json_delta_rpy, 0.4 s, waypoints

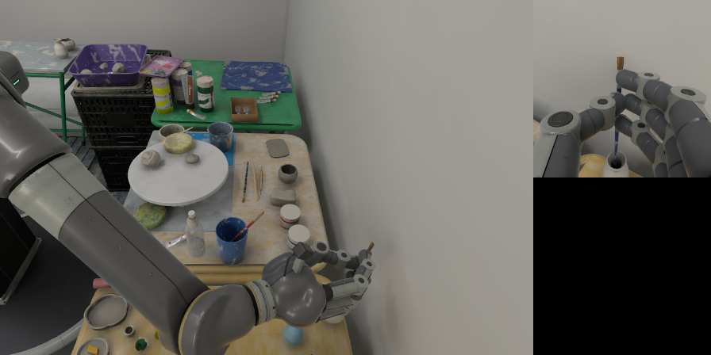R 879 -308 772, 90 41 -18, 42 -91 1, 0, tips 0 -7 175, 30 2 175, 0 11 178, -30 2 175. Camera 685 -603 1254, 7 73 -68, 100 -4 6

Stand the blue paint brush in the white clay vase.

{"arm": {"position": {"x": -5.3, "y": -5.0, "z": -30.0}, "rotation": {"roll": 0.0, "pitch": 0.0, "yaw": -0.1}, "thumb": {"thumb_x": 0.0, "thumb_y": 18.3, "thumb_z": -10.7}, "index": {"index_x": 0.0, "index_y": -5.1, "index_z": -3.1}, "middle": {"middle_x": 0.0, "middle_y": -14.4, "middle_z": -6.2}, "ring": {"ring_x": 0.0, "ring_y": -5.9, "ring_z": -3.0}}}
